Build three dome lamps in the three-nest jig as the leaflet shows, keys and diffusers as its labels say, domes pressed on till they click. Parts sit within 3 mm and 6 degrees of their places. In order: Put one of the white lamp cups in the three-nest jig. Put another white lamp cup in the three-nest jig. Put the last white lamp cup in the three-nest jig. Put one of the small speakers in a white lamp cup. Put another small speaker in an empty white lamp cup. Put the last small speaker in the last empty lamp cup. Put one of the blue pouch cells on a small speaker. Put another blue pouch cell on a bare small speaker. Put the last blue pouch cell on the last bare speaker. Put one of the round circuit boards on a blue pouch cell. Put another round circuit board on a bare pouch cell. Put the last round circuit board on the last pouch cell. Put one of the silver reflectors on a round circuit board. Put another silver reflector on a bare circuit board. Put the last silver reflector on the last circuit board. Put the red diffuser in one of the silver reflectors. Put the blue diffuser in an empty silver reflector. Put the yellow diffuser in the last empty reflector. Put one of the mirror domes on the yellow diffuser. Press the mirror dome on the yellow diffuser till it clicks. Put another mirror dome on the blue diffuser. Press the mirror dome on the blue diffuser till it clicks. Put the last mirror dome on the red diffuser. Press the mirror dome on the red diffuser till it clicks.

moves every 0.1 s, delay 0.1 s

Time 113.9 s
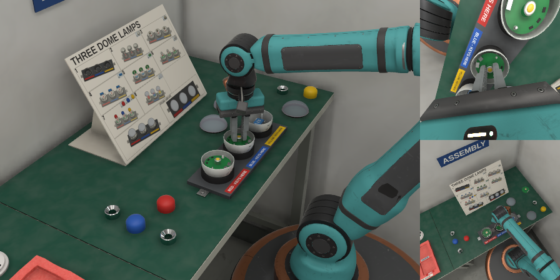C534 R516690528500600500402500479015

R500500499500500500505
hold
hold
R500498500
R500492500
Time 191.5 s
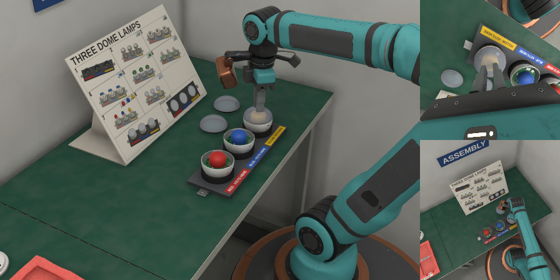C534 R530682552499600500516500401014

R500500500
hold
hold
R499494501500500500540
R498489504500500500540
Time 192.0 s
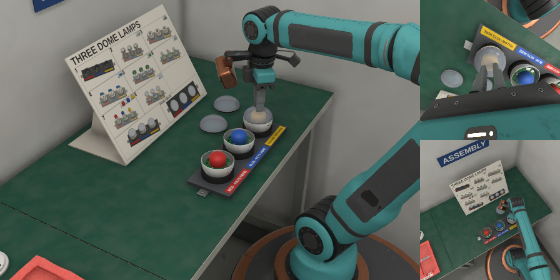C534 R530682552500600500516500401018

R493486514500500500540
R487488525500500500540
R479491539500500500539
R474494547
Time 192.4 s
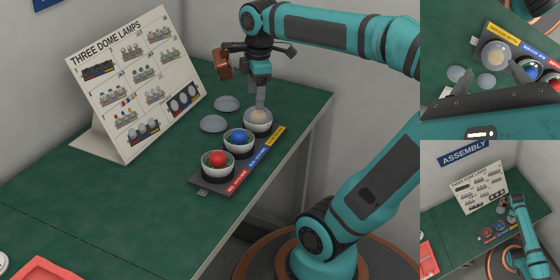C534 R526678559500600500516500401097

R470497554
R469501555
R472509551
R476516544
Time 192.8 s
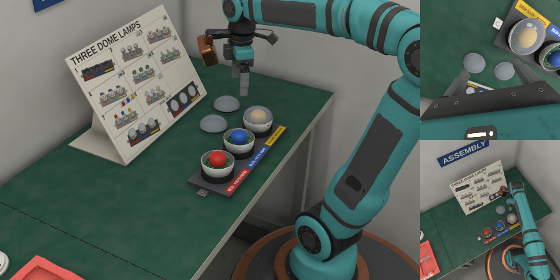C534 R515678579500600500516500401097

R483520532
R489519521
R495516510
R499513503
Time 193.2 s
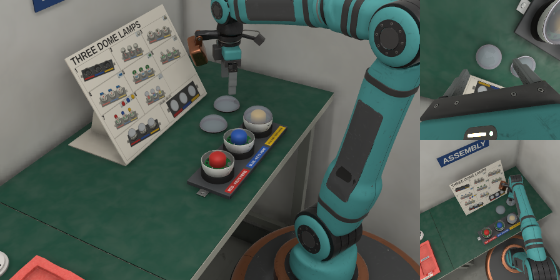C534 R511685588500600500516500401097

hold
hold
hold
hold
R500505499
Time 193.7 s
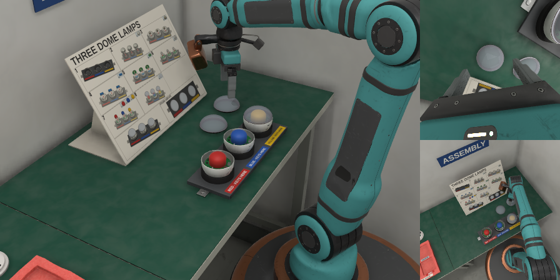C534 R511687588500600500516500401097

R500511499
R499520499
R499525500500499500500
R499527499
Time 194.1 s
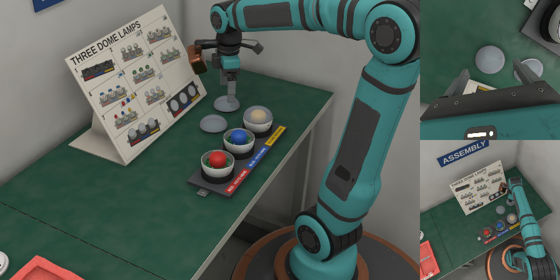C534 R510692588500600500516500401097

R500525499
R501518499500500500500
R501512499
hold
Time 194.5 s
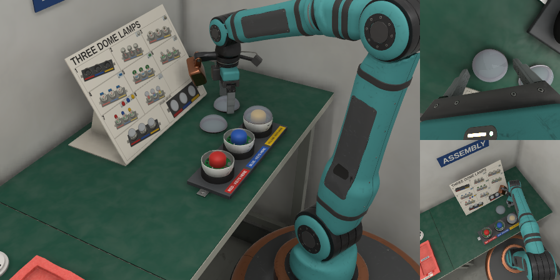C534 R510700588500600500517500401097

hold
R500499500
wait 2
R501499499500500500476
hold
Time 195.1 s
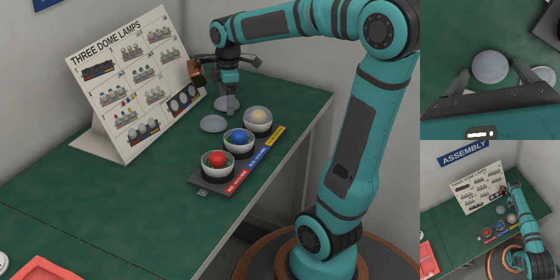C534 R510702588500600500517500401097

hold
hold
R500495500
R500488500500500500497
R500477497500500500497
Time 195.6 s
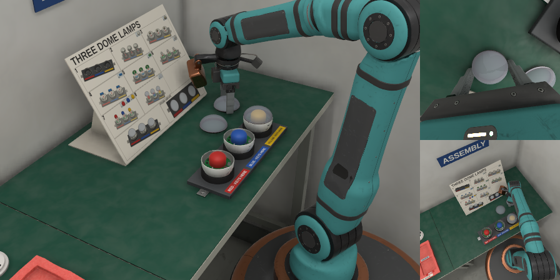C534 R510701588500600500517500401075

R501467493
R503459484
R504454474
R505456462
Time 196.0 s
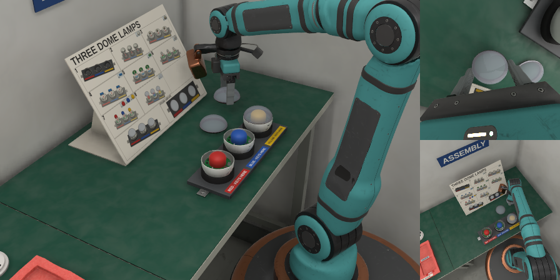C534 R510689585500600500517500401075

R505461452
R506471446
R506481441500501500500
R507489439
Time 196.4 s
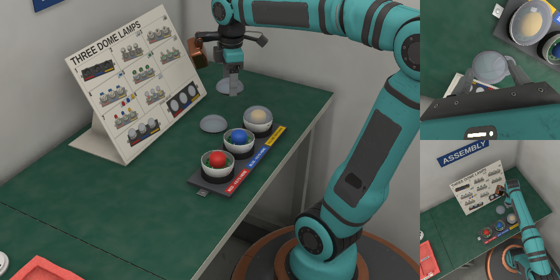C534 R512677569500600500517500401075

R507495437
R508500438
R507503438
R507505443
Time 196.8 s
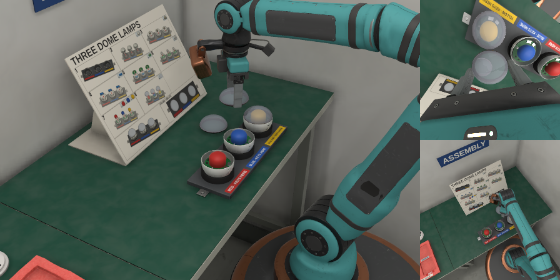C534 R514675547500600501516501401075

R505506450
R504509462
R502511474
R501512486
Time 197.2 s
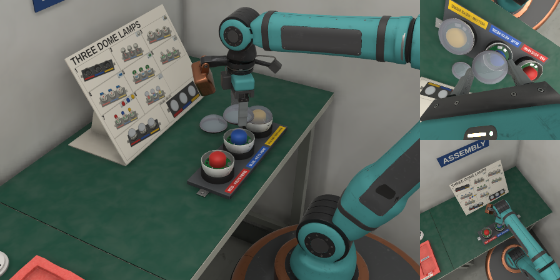C534 R516677530500600501516501401075

R500511494
R500509498
hold
hold
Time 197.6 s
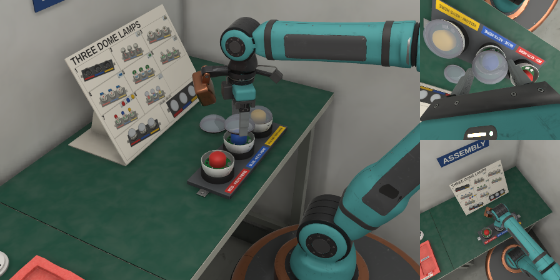C534 R516681528500600500516500401075

hold
R500505499
R500511499
R500516499
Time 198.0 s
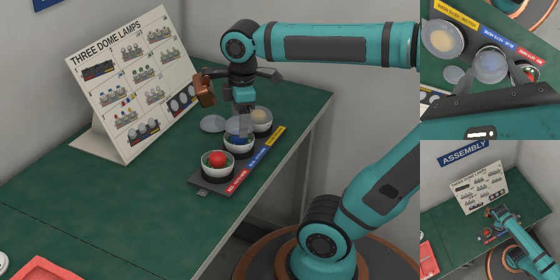C534 R516683528500600500516500401075

R500515499
R500512499
R500509500
R500505500
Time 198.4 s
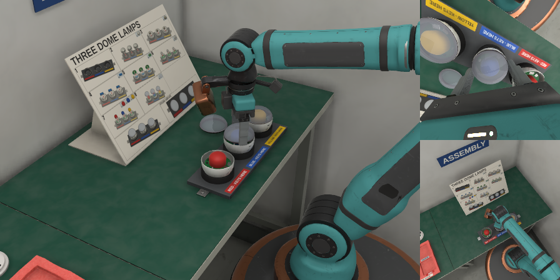C534 R516688527500600500516500401075

hold
hold
R500500499500500500512
hold
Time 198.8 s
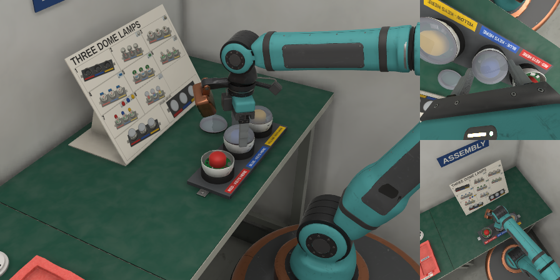C534 R516688528500600500516500401085

hold
hold
R500498500
R500494500
R500489500
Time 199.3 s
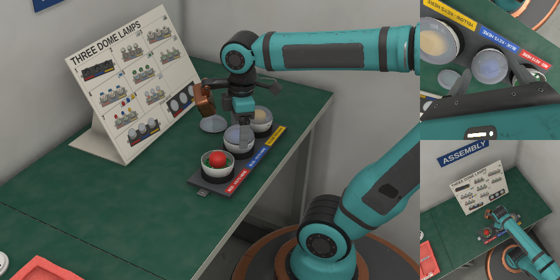C534 R516688527500600500516500401087

R500483500
R500480500
R500483500
R500488500
